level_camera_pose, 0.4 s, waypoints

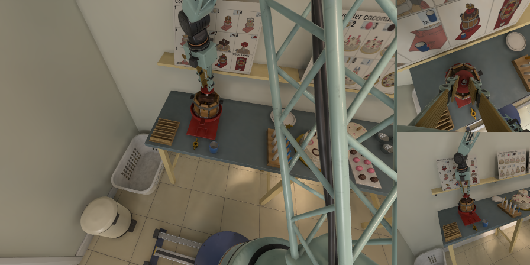R 43 566 730, 18 97 18, 73 0 -68, 32. Base. Camera 844, 0 81 59, 100 0 0
R511642433518597518573500432032 B500500500

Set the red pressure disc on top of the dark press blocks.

R511649432518597518573500432019
